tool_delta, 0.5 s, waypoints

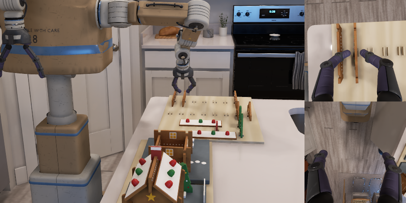R -440 314 1311, 0 100 0, 99 0 -13, 126, tips 0 -74 146, 0 74 147. L 138 537 1846, 7 88 46, 99 0 -14, 21, tips 0 19 146, 0 -19 147. Base. Camera 604, -1 30 95, 100 2 0

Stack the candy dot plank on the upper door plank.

R500500500500500500500 L487501525500500500501t500500500i500500500 B500500500
